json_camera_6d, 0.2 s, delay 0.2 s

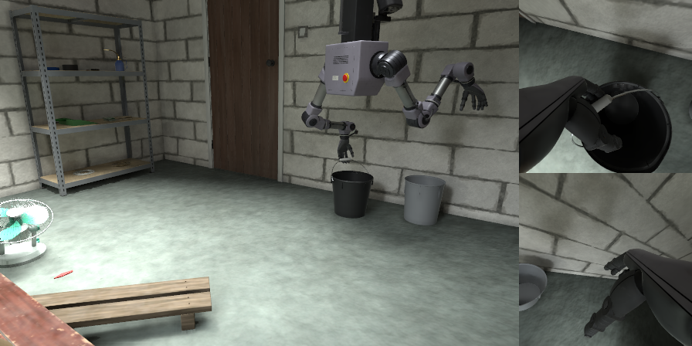R 1111 -343 1882, 0 96 26, 91 -11 39, 96, tips 15 -12 123, 26 105 124, 5 106 125, -16 106 122, -40 102 103. L 617 -99 2424, 25 88 -41, 22 -46 -86, 68, tips 15 -6 125, 24 -88 126, 5 -89 125, -15 -89 122, -37 -89 109. Base. Camera 916, -1 -96 -26
{"right": {"position": [1.111, -0.343, 1.882], "rotation": [-0.411, -0.239, 0.880, 0.912, -0.113, 0.395], "gripper": 0.096, "thumb": [0.015, -0.012, 0.123], "index": [0.026, 0.105, 0.124], "middle": [0.005, 0.106, 0.125], "ring": [-0.016, 0.106, 0.122], "little": [-0.040, 0.102, 0.103]}, "left": {"position": [0.617, -0.099, 2.424], "rotation": [0.942, -0.129, 0.309, 0.219, -0.461, -0.860], "gripper": 0.068, "thumb": [0.015, -0.006, 0.125], "index": [0.024, -0.088, 0.126], "middle": [0.005, -0.089, 0.125], "ring": [-0.015, -0.089, 0.122], "little": [-0.037, -0.089, 0.109]}, "base": [0.000, 0.000, 0.000]}

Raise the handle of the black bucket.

{"right": {"position": [1.111, -0.343, 1.881], "rotation": [-0.411, -0.238, 0.880, 0.912, -0.113, 0.395], "gripper": 0.096, "thumb": [0.015, -0.012, 0.123], "index": [0.026, 0.105, 0.124], "middle": [0.005, 0.106, 0.125], "ring": [-0.016, 0.106, 0.122], "little": [-0.040, 0.102, 0.103]}, "left": {"position": [0.642, -0.092, 2.372], "rotation": [0.923, -0.233, 0.307, 0.186, -0.429, -0.884], "gripper": 0.067, "thumb": [0.015, -0.006, 0.125], "index": [0.024, -0.088, 0.126], "middle": [0.005, -0.089, 0.125], "ring": [-0.015, -0.088, 0.122], "little": [-0.037, -0.089, 0.109]}, "base": [0.000, 0.000, 0.000]}
